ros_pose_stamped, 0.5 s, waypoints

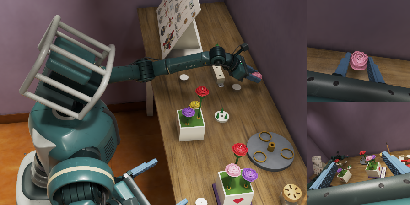R 268 -308 1139, 87 50 -7, 47 -85 -22, 110. L 751 331 859, 84 -7 -54, -8 -100 0, 39. Base. Camera 166 -817 1944, 9 69 -71, 99 -13 0
right_pose: {position: {x: 0.2679, y: -0.3082, z: 1.1392}, orientation: {x: -0.723, y: -0.109, z: -0.636, w: 0.247}}
right_gripper: {position: 0.1100}
left_pose: {position: {x: 0.7510, y: 0.3311, z: 0.8592}, orientation: {x: 0.878, y: -0.035, z: 0.477, w: 0.018}}
left_gripper: {position: 0.0391}
base: {forward: 0.0000, left: 0.0000, turn_left: 0.000}

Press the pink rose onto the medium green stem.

right_pose: {position: {x: 0.2677, y: -0.3080, z: 1.1394}, orientation: {x: -0.723, y: -0.109, z: -0.636, w: 0.247}}
left_pose: {position: {x: 0.6840, y: 0.4181, z: 0.9747}, orientation: {x: 0.874, y: 0.088, z: 0.476, w: -0.048}}
left_gripper: {position: 0.0304}
base: {forward: -0.0002, left: -0.0002, turn_left: 0.000}
